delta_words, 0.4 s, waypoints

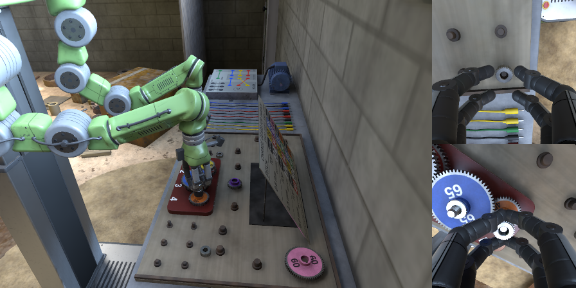R -74 561 686, 0 100 0, 47 0 -88, 0, tips 20 -3 146, 18 7 146, -18 5 145, -18 -5 145. L -99 593 1094, 0 100 1, -98 0 20, 23, tips 19 20 147, 18 -20 146, -18 -19 146, -18 19 147. Base. Camera 656, -2 53 85, 100 4 0

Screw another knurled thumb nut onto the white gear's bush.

R away 1 cw 43t499526483i500462473m500464473r500536474 L left 1 down 26 near 1 tipaway 0 close 1t500498500i500501500m500501500r500499500 B500500500
